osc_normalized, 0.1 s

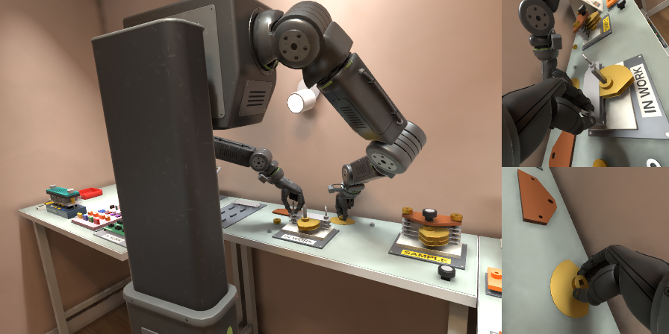R 530 -180 15, 0 0 -100, 87 49 0, 19, tips 12 22 105, 20 53 106, 5 53 105, -8 34 54, -18 33 49. L 409 -42 66, 0 0 -100, -37 93 0, 7, tips 13 -30 104, 20 -49 105, 6 -50 105, -9 -36 47, -18 -35 43. Base. Camera -497 -403 425, 85 48 -20, 47 -88 -8

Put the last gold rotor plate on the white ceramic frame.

[0.001, 0.003, 0.025, 0.000, 0.000, 0.000, 0.91, 0.000, 0.000, 0.000, 0.000, -0.006, -0.001, 0.000, 0.000, 0.000, 0.000, 0.000, 0.000, 0.000, 0.000, 0.000, 0.000, 0.000, 0.000, 0.000, 0.000, 0.000, 1.00, -0.010, 0.034, 0.012, 0.002, -0.018, 0.006, 0.002, -0.017, 0.003, 0.000, 0.000, 0.000, 0.000, 0.000, 0.000, 0.000, 0.000, 0.000]
